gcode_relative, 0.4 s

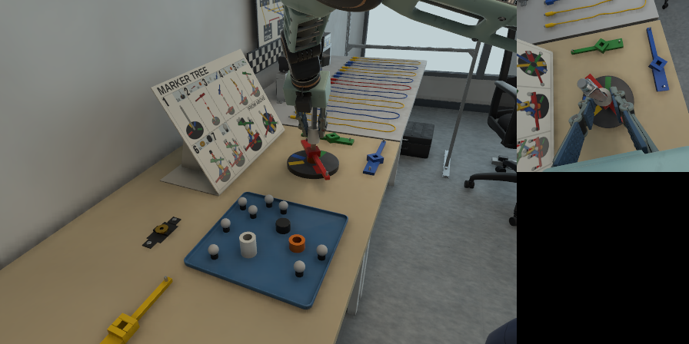R 599 -262 115, 14 -48 -87, -96 -29 0, 31. Base. Camera 188 477 491, 54 -66 -51, -79 -61 -5

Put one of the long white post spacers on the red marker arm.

G91 G1 X-0.4 Y0.5 Z-19.5 A-0.1 B0.2 C-0.1 S42.8
